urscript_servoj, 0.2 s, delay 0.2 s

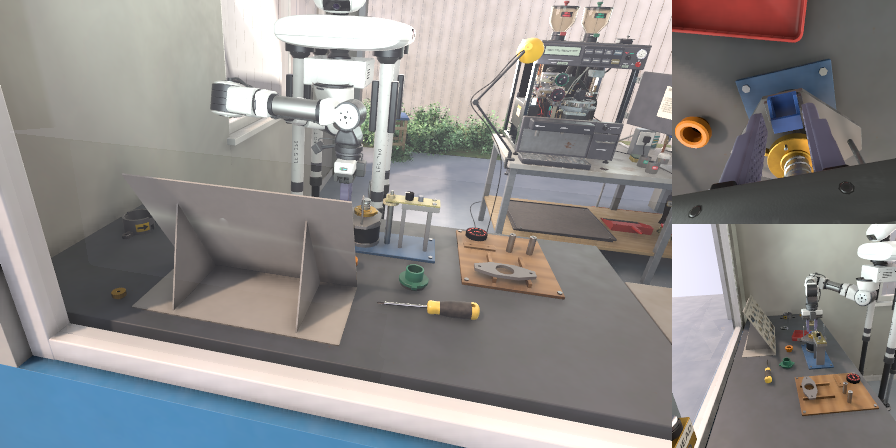R joints 45 102 -82 127 -76 89 -9, 597 126 111, 0 0 -100, -100 -1 0, 32. Torso joints 624. Base. Camera 1575 303 517, -89 -18 -43, -22 97 4
servoj([0.7934, 1.7726, -1.4374, 2.2080, -1.3272, 1.5517, -0.1570])
rq_move(181)
set_torso([0.624])
set_base([0.000, 0.000, 0.0000])

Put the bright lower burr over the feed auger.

servoj([0.9268, 1.7683, -1.3999, 2.1627, -1.3103, 1.5953, -0.2946])
